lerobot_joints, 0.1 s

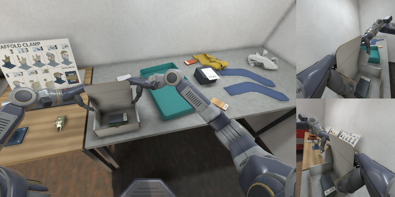R joints 21 52 -60 83 82 -56 -7, 493 98 167, -21 53 -82, 59 74 32, 66, tips 14 6 125, 21 87 126, 4 87 125, -12 88 122, -27 88 109. L joints 86 63 -85 98 113 -56 -26, 464 235 167, 2 -58 -82, -84 44 -33, 66, tips 15 -6 124, 21 -88 125, 4 -87 125, -13 -88 122, -27 -89 109. Torso joints 558. Base. Head 0 50. Camera 110 1 614, 64 0 -77, 0 -100 0
{"right_j1.pos": 20.8, "right_j2.pos": 51.8, "right_j3.pos": -59.7, "right_j4.pos": 83.5, "right_j5.pos": 81.8, "right_j6.pos": -56.5, "right_j7.pos": -7.0, "right_grip.pos": 69, "right_thumb_x.pos": 13.9, "right_thumb_y.pos": 6.4, "right_thumb_z.pos": 124.7, "right_index_x.pos": 21.2, "right_index_y.pos": 87.3, "right_index_z.pos": 125.6, "right_middle_x.pos": 4.3, "right_middle_y.pos": 87.5, "right_middle_z.pos": 125.2, "right_ring_x.pos": -12.4, "right_ring_y.pos": 88.2, "right_ring_z.pos": 121.7, "right_little_x.pos": -26.6, "right_little_y.pos": 87.6, "right_little_z.pos": 109.1, "left_j1.pos": 85.5, "left_j2.pos": 63.4, "left_j3.pos": -84.8, "left_j4.pos": 97.9, "left_j5.pos": 113.5, "left_j6.pos": -56.0, "left_j7.pos": -25.6, "left_grip.pos": 69, "left_thumb_x.pos": 14.6, "left_thumb_y.pos": -6.1, "left_thumb_z.pos": 124.5, "left_index_x.pos": 21.1, "left_index_y.pos": -87.8, "left_index_z.pos": 125.3, "left_middle_x.pos": 4.0, "left_middle_y.pos": -87.0, "left_middle_z.pos": 125.4, "left_ring_x.pos": -12.7, "left_ring_y.pos": -88.1, "left_ring_z.pos": 121.6, "left_little_x.pos": -27.3, "left_little_y.pos": -88.5, "left_little_z.pos": 109.4, "t1.pos": 557.8, "forward.pos": 0.0, "left.pos": 0.0, "turn_left.pos": 0.0, "pan.pos": -0.1, "tilt.pos": 50.3}

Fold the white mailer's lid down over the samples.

{"right_j1.pos": 23.3, "right_j2.pos": 47.2, "right_j3.pos": -61.6, "right_j4.pos": 86.4, "right_j5.pos": 79.4, "right_j6.pos": -55.8, "right_j7.pos": -8.0, "right_grip.pos": 66, "right_thumb_x.pos": 16.5, "right_thumb_y.pos": 8.2, "right_thumb_z.pos": 124.7, "right_index_x.pos": 21.1, "right_index_y.pos": 85.9, "right_index_z.pos": 125.6, "right_middle_x.pos": 4.4, "right_middle_y.pos": 86.5, "right_middle_z.pos": 125.2, "right_ring_x.pos": -12.4, "right_ring_y.pos": 83.7, "right_ring_z.pos": 121.7, "right_little_x.pos": -27.6, "right_little_y.pos": 86.1, "right_little_z.pos": 109.1, "left_j1.pos": 89.3, "left_j2.pos": 60.0, "left_j3.pos": -87.8, "left_j4.pos": 99.8, "left_j5.pos": 111.4, "left_j6.pos": -55.9, "left_j7.pos": -27.7, "left_grip.pos": 67, "left_thumb_x.pos": 17.1, "left_thumb_y.pos": -7.8, "left_thumb_z.pos": 124.5, "left_index_x.pos": 21.1, "left_index_y.pos": -87.4, "left_index_z.pos": 125.3, "left_middle_x.pos": 4.0, "left_middle_y.pos": -87.2, "left_middle_z.pos": 125.4, "left_ring_x.pos": -12.7, "left_ring_y.pos": -88.3, "left_ring_z.pos": 121.4, "left_little_x.pos": -27.7, "left_little_y.pos": -90.1, "left_little_z.pos": 109.4, "t1.pos": 557.7, "forward.pos": 0.2, "left.pos": 0.0, "turn_left.pos": 0.0, "pan.pos": -0.1, "tilt.pos": 50.3}
